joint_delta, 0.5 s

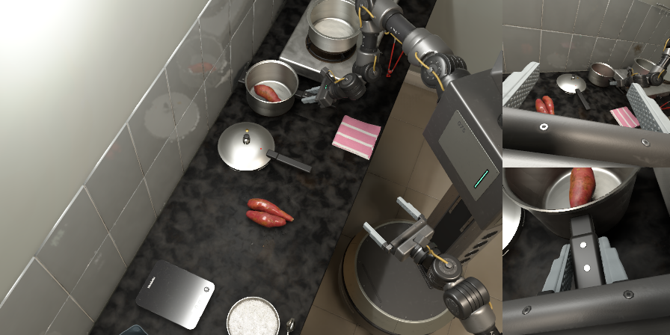R joints 30 84 -108 120 51 -59 -89, 314 -596 934, 55 -50 -67, -67 -74 0, 32. L joints 49 50 -37 142 -37 -6 -88, 420 75 1313, 28 -95 -10, -96 -29 4, 110. Torso joints 886. Camera 992 525 2666, -19 -45 -87, -94 35 2

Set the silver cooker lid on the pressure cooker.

R399433742513372295589468 L500501501502500499502500
